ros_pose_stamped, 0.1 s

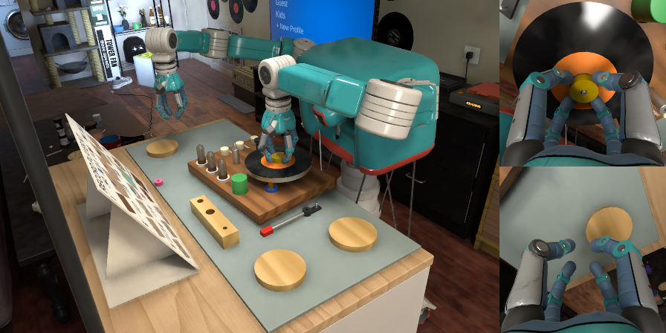R 572 -165 138, 0 0 -100, 32 -95 0, 30, tips 0 -21 123, 21 0 123, 0 22 123, -22 0 123. L 389 167 102, 1 -1 -100, 99 11 1, 36, tips 0 25 123, 24 0 123, 0 -24 123, -24 0 123. Base. Camera 790 979 584, -32 -81 -49, -92 40 -6
right_pose: {position: {x: 0.5718, y: -0.1652, z: 0.1380}, orientation: {x: -0.987, y: -0.161, z: 0.000, w: 0.002}}
right_gripper: {position: 0.0298}
right_thumb: {thumb_x: 0.0000, thumb_y: -0.0214, thumb_z: 0.1234}
right_index: {index_x: 0.0213, index_y: 0.0000, index_z: 0.1234}
right_middle: {middle_x: 0.0000, middle_y: 0.0218, middle_z: 0.1229}
right_ring: {ring_x: -0.0217, ring_y: 0.0000, ring_z: 0.1235}
left_pose: {position: {x: 0.3895, y: 0.1667, z: 0.1017}, orientation: {x: 0.666, y: 0.746, z: -0.001, w: 0.009}}
left_gripper: {position: 0.0356}
left_thumb: {thumb_x: 0.0000, thumb_y: 0.0251, thumb_z: 0.1227}
left_index: {index_x: 0.0245, index_y: 0.0000, index_z: 0.1230}
left_middle: {middle_x: 0.0000, middle_y: -0.0239, middle_z: 0.1229}
left_ring: {ring_x: -0.0243, ring_y: 0.0000, ring_z: 0.1228}
base: {forward: 0.0000, left: 0.0000, turn_left: 0.000}

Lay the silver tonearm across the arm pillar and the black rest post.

right_gripper: {position: 0.0300}
right_thumb: {thumb_x: 0.0000, thumb_y: -0.0215, thumb_z: 0.1234}
right_index: {index_x: 0.0217, index_y: 0.0000, index_z: 0.1236}
right_middle: {middle_x: 0.0000, middle_y: 0.0212, middle_z: 0.1236}
right_ring: {ring_x: -0.0221, ring_y: 0.0000, ring_z: 0.1236}
left_gripper: {position: 0.0398}
left_thumb: {thumb_x: 0.0000, thumb_y: 0.0267, thumb_z: 0.1227}
left_index: {index_x: 0.0262, index_y: 0.0000, index_z: 0.1230}
left_middle: {middle_x: 0.0000, middle_y: -0.0269, middle_z: 0.1229}
left_ring: {ring_x: -0.0260, ring_y: 0.0000, ring_z: 0.1228}
